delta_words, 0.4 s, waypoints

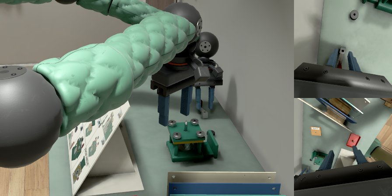R 72 533 939, 0 100 0, -72 0 -70, 58. L 216 801 1479, 3 97 -23, -99 0 -16, 31. Camera 845, 1 46 89, 100 -2 0

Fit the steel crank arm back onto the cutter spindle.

R right 0 L down 26 near 6 tipaway 0
